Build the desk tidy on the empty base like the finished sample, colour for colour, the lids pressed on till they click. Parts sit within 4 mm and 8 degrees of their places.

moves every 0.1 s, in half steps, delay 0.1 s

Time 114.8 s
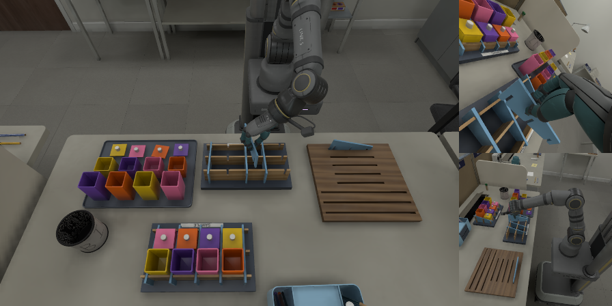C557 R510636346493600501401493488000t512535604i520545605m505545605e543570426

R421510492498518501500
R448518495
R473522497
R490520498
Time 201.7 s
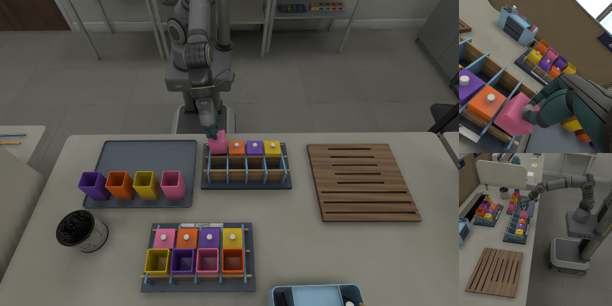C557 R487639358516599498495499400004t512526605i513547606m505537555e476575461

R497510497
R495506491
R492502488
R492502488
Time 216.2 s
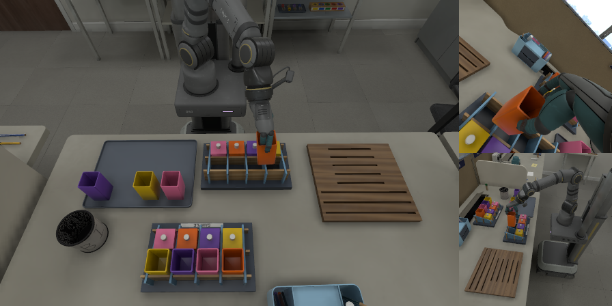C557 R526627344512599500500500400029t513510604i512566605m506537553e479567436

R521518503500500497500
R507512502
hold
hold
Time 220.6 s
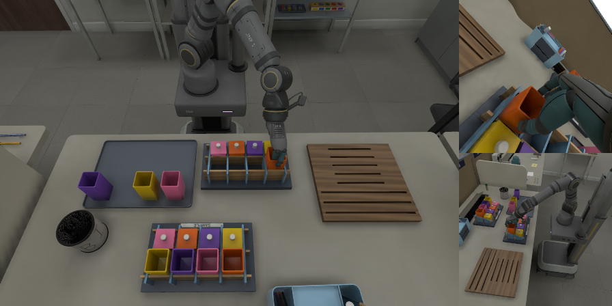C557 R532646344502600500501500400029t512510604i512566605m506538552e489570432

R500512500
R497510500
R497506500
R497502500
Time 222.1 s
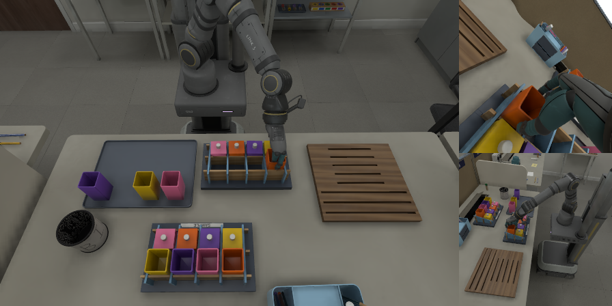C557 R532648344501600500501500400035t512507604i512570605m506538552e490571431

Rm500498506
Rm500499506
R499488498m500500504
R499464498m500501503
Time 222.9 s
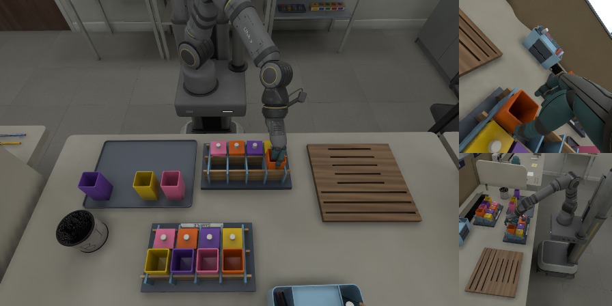C557 R529639343502600500501500400041t513503604i512576605m506537562e485569433

R388478476
R377492472
R374498472501500502500
R374500472
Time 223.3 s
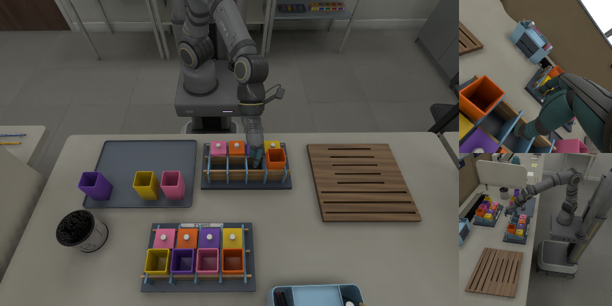C557 R510636339502600500501500400041t513503604i512576605m506537562e477567435

R376500471
R376502471
R376502471
R374502472500500503500
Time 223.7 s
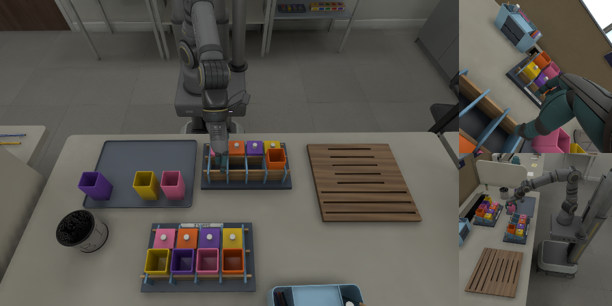C557 R491636335501600500501500400041t513503604i512576605m506537562e474566434

R374502472
R376504471
R390508475
R416512480
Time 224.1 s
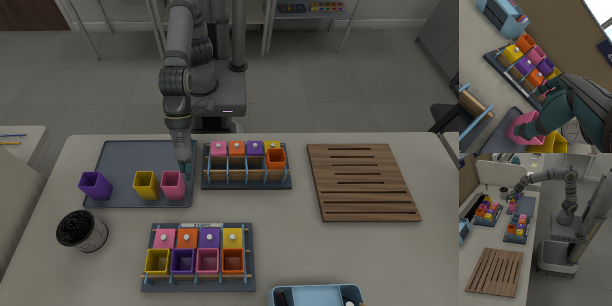C557 R466636329500600500501500400041t513503604i512576605m506537562e471567429

R444514488
R469516492
R486514496
hold
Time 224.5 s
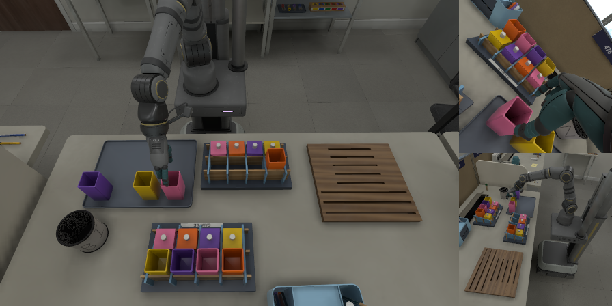C557 R457638327500600500501500400041t513503604i512576605m506537562e470568426

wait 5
R500500500
hold
hold
R500516500
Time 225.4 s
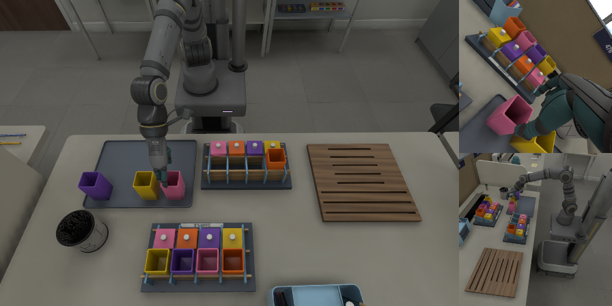C557 R457640327500600500501500400041t513503604i512576605m506537562e470569426

R499532498
R499548498
R499550498
R500546500
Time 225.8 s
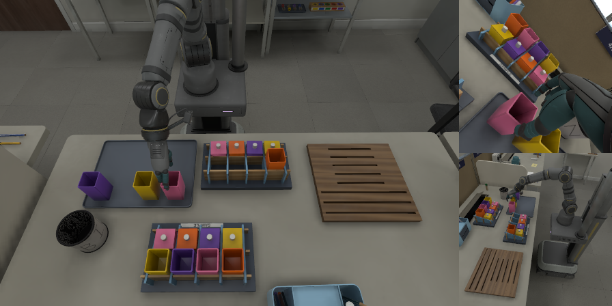C557 R457645327500600500501500400041t513503604i512576605m506537562e470570423

R500536500
R498522501
hold
hold
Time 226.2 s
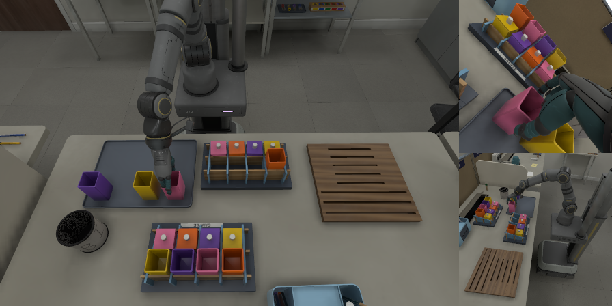C557 R457651327500600500501500400041t513503604i512576605m506537562e470570422

hold
Rt500502500i500497500
Rt500505500i500495500
Ri500495500
Rt500504500i501495500
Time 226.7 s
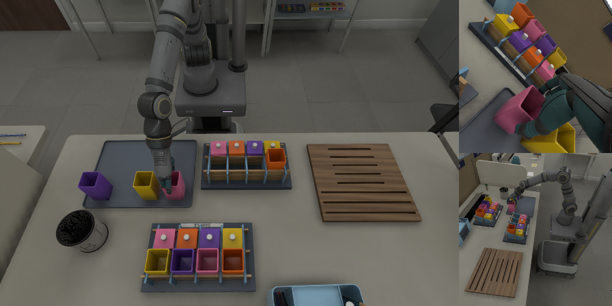C557 R457651327500600500501500400036t513506604i512572605m506537562e470570422

Rt500504500i501495500
Ri500495500
Rt500499500i499500500
Rt500506500i500493500
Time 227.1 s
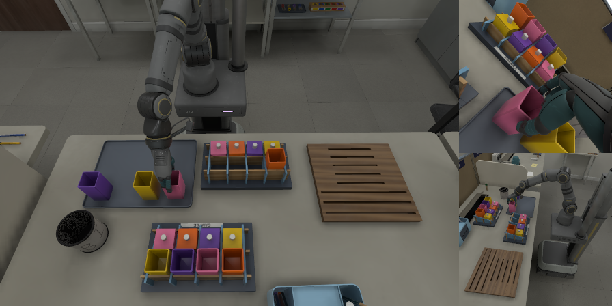C557 R457651327500600500501500400031t513508604i513568605m506537562e470570422

Rt501515498i502485498m500500497
Rt501522497i502479496
R500496500
R500472500t501522496i502479495m500500497
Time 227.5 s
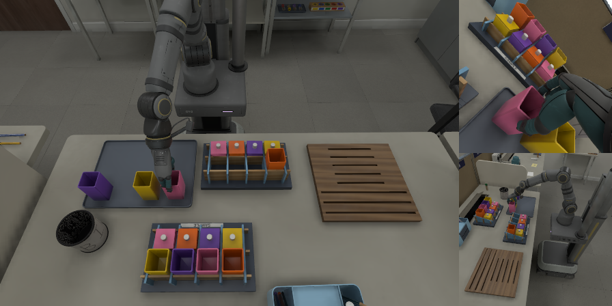C557 R457651327500600500501500400029t513510604i512566605m506537559e470570422

R502444499
R506416500m500500497
R520402504500502497500
R547412514500502494500m500500498
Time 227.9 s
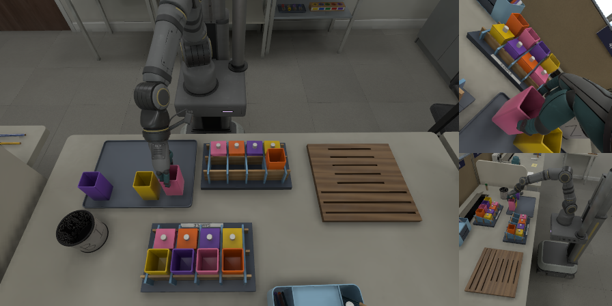C557 R457641327500600500501500400029t513510604i512566605m506537556e470569425

R579432523500500494500
R606458532500500494500m500500498
R618474537500500494500
R622484539501500492500
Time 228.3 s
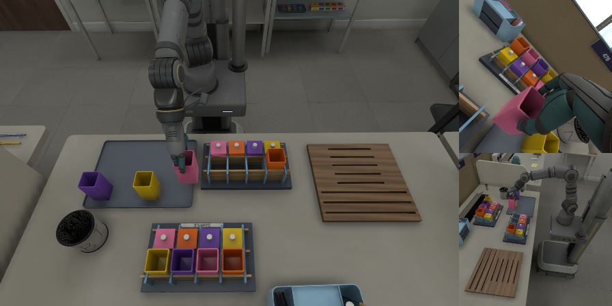C557 R474630332504600500501500400029t513510604i512566605m506537554e470566435

R624488538501500492500m500501499
R624490538501500492500
R624490538501500492500
R622490536501500492500
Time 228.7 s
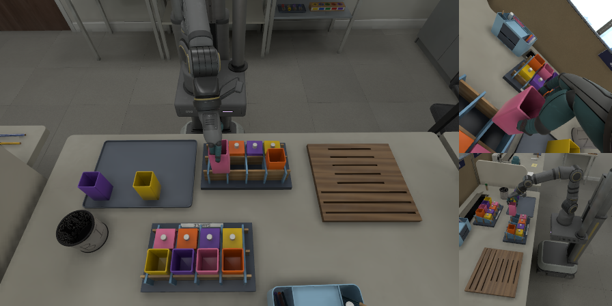C557 R494628338508600500501500400029t513510604i512566605m506538553e471565438

R615492534501500492500
R593500527
R564508521
R535512512500500497500
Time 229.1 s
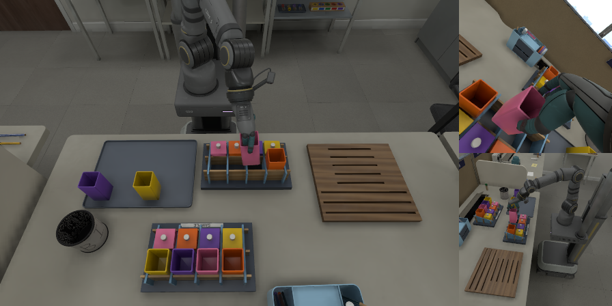C557 R514628344512599500501500400029t513510604i512566605m506538553e473565439

R515514505500500497500
R506510500
hold
hold
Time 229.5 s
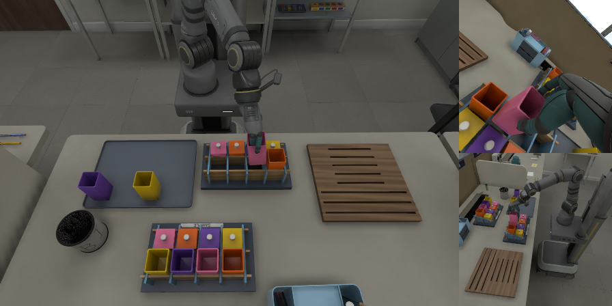C557 R516630345513599500501500400029t513510604i512566605m506538553e473565439

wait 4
R496500498
hold
hold
hold
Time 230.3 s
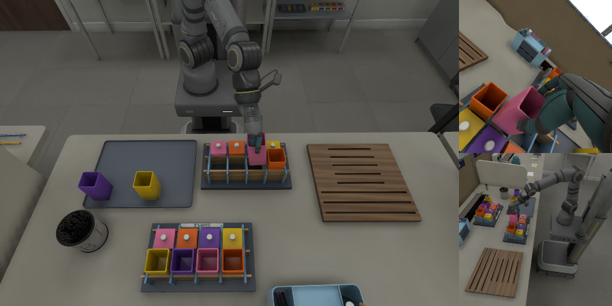C557 R516630345513599500501500400029t513510604i512566605m506538553e473565439

hold
R499502498
R497508497500500497500
R497512497
R497514497
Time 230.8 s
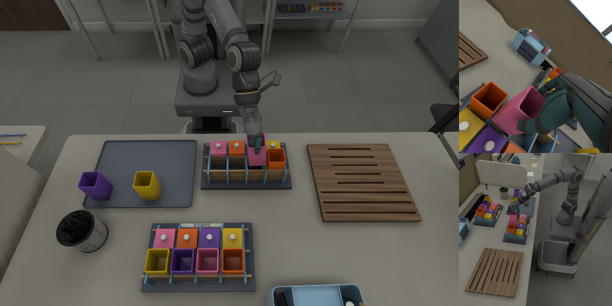C557 R516631344514599500501500400029t513510604i512566605m506538553e474565439

R499514498t500522496i503479496
R499514498
R497510497
R493506492
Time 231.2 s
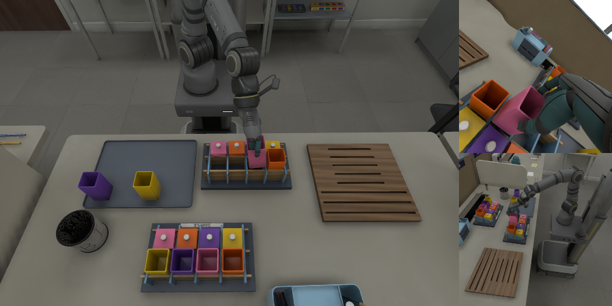C557 R516633344514599500501500400029t511510604i514567605m506538553e474566438

R491502489
R492502491498500501500
R499506496500500503500
R503510497500500506500t503522496
